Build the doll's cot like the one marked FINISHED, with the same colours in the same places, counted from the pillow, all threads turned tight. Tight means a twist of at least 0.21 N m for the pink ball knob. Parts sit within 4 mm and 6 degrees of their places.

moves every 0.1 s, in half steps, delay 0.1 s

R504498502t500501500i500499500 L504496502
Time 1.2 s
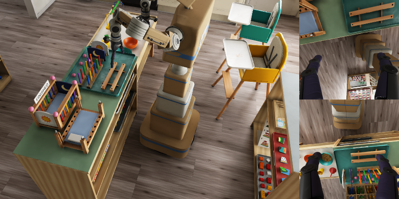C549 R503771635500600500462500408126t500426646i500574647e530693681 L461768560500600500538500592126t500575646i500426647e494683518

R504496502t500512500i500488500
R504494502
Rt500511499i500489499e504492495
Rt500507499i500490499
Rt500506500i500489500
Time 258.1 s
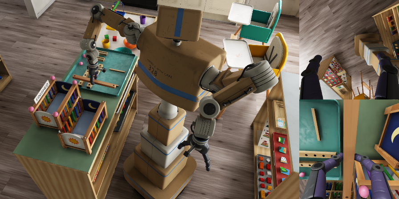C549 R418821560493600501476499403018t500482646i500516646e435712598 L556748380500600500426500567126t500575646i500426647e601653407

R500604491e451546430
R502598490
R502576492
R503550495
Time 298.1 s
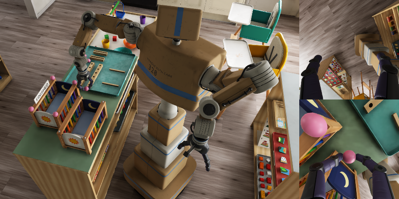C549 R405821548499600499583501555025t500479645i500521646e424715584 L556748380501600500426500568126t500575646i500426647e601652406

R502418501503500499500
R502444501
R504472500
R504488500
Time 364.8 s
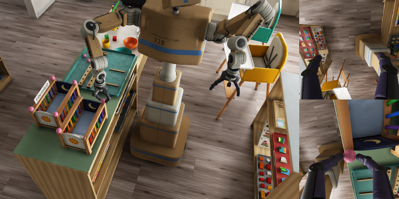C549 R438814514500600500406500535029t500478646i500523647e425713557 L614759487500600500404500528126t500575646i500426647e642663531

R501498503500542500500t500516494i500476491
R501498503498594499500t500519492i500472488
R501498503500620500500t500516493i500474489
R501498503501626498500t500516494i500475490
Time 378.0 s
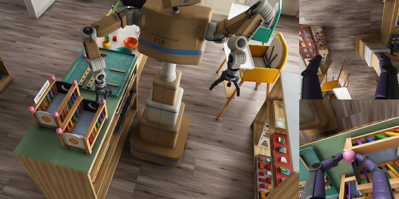C549 R438815514500600500445500416028t500478645i500522647e422725560 L614759487500600500404500528126t500575646i500426647e642663531

R501498503
Rt500499500i500502500
R500498504498496499500t500499500i500502500
R501496503498474499500
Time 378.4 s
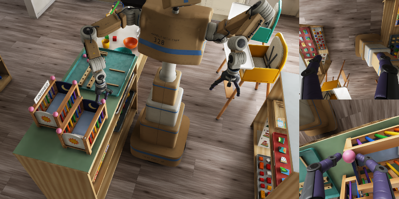C549 R438815514500600500445500417033t500475645i500525647e422725560 L614759487500600500404500528126t500575646i500426647e642663531

R501496503500446500500t500499501e505486494
R502494501500412500500
R502494501500392500500
R501496503500382500500
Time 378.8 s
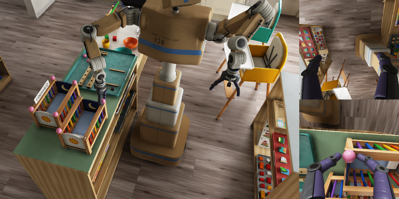C549 R438814514500600500487500401036t500474646i500526647e422722560 L614759487500600500404500528126t500575646i500426647e642663531

R500496504500378500500
R501498503500378500500e508480488
R501498503500376500500
R501496503500378500500
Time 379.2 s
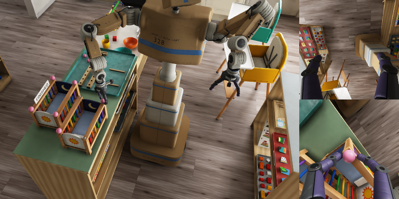C549 R438815514500600500566500425036t500474646i500526647e423719559 L614759487500600500404500528126t500575646i500426647e642663531

R501496503498376499500
R501496503498378499500e508480493
R501498503500380500500
R501498503499378502500
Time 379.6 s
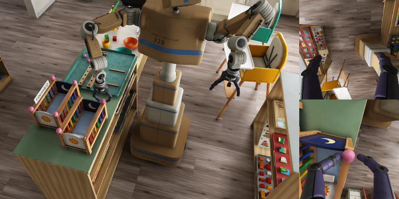C549 R439814514501600500600499503036t500474646i500526647e424715558 L614759487500600500404500528126t500575646i500426647e642663531

R501498503499380502500e504498495
R500496504500398500500
R500496504500424500500
R499496502500456500500e502500496
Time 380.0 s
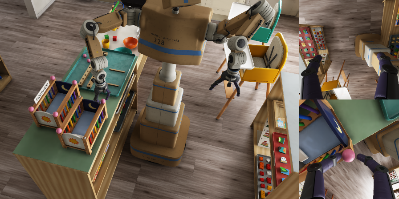C549 R439814514500600500570500571036t500474646i500526647e425714557 L614759487500600500404500528126t500575646i500426647e642663531

hold
hold
R501500503
hold
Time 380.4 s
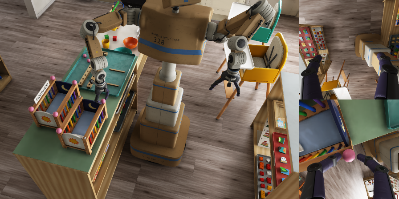C549 R438814514500600500560500580036t500474646i500526647e425713557 L614759487500600500404500528126t500575646i500426647e642663531

hold
Rt500506500i500495500
hold
Rt500506500i500495500
R500498504t500501500i500495500
R500498504t500502499i500499499
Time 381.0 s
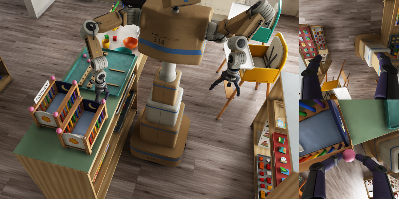C549 R438814514500600500561500580027t500478647i500522647e425713557 L614759487500600500404500528126t500575646i500426647e642663531

Rt500511496i500487495
Rt500520492i500476490
Rt500525489i500468485
R500498504500504500500
R500500504500532500500
R501502503500564500500
